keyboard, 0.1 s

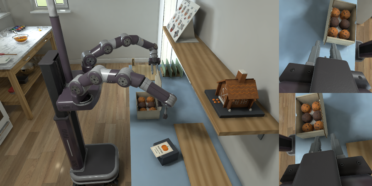R 157 784 984, -5 69 72, 100 -1 8, 29. L 132 781 1402, 6 70 -72, -100 1 -7, 29. Base. Camera 997, 0 58 82, 100 0 0

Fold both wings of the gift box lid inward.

R> a2 f11 w11 x4 L> f11 s12 e1 x5
